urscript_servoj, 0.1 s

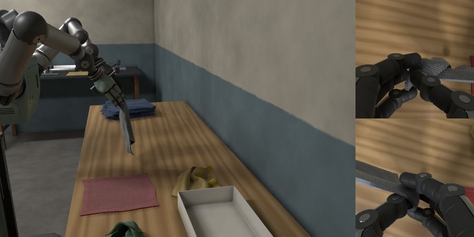R joints 146 39 -123 135 -53 -2 -106, 511 -114 318, 57 21 -79, 35 -94 0, 0, tips 0 -8 145, 23 -7 143, 0 9 149, -23 -4 143. L joints 136 36 -108 129 -68 3 -83, 511 101 322, 52 -13 -84, 0 -99 16, 1, tips 0 4 142, 23 -2 143, 0 -15 148, -23 -2 144. Torso joints 704. Base. Camera 488 -1581 674, 19 94 -29, 98 -19 0
servoj([2.5490, 0.6889, -2.1389, 2.3503, -0.9269, -0.0363, -1.8544]) # right
rq_move(255) # right
set_thumb([0.000, -0.008, 0.145]) # right
set_index([0.023, -0.007, 0.143]) # right
set_middle([0.000, 0.009, 0.149]) # right
set_ring([-0.023, -0.004, 0.143]) # right
servoj([2.3749, 0.6238, -1.8909, 2.2514, -1.1788, 0.0464, -1.4486]) # left
rq_move(253) # left
set_thumb([0.000, 0.004, 0.142]) # left
set_index([0.023, -0.002, 0.143]) # left
set_middle([0.000, -0.015, 0.148]) # left
set_ring([-0.023, -0.002, 0.144]) # left
set_torso([0.704])
set_base([0.000, 0.000, 0.0000])

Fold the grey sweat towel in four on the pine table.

servoj([2.5480, 0.6903, -2.1396, 2.3516, -0.9259, -0.0383, -1.8548]) # right
set_thumb([0.000, 0.008, 0.137]) # right
set_index([0.023, -0.008, 0.143]) # right
set_middle([0.000, -0.007, 0.143]) # right
set_ring([-0.023, -0.005, 0.142]) # right
servoj([2.3764, 0.5826, -1.8907, 2.2057, -1.2039, 0.1012, -1.3058]) # left
rq_move(255) # left
set_thumb([0.000, -0.003, 0.139]) # left
set_index([0.023, -0.003, 0.144]) # left
set_middle([0.000, -0.003, 0.144]) # left
set_ring([-0.023, -0.002, 0.143]) # left
set_base([0.000, 0.000, -0.0005])
